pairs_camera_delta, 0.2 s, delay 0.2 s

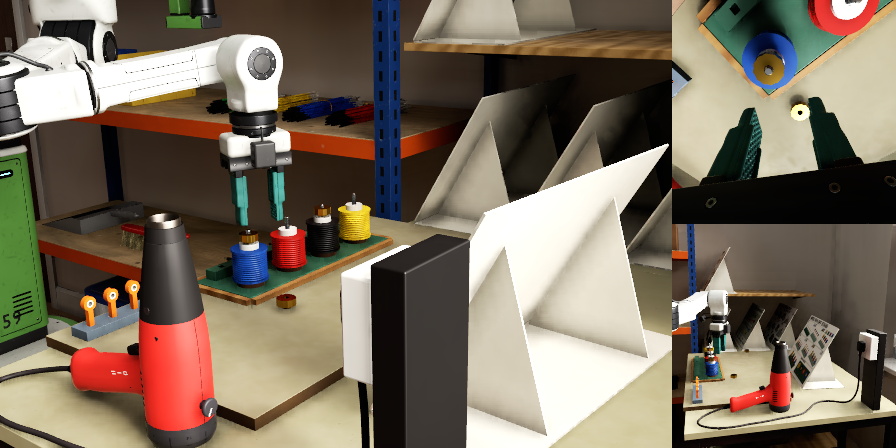R -115 -16 1265, 3 96 28, 91 -14 38, 44. Base. Camera 484, -3 -96 -28

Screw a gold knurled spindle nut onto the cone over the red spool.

position x=+34 y=+37 z=-34 rotation rx=-1.2 ry=-41.4 rz=-12.0 | base forward=+0 left=+0 turn_left=+0.0
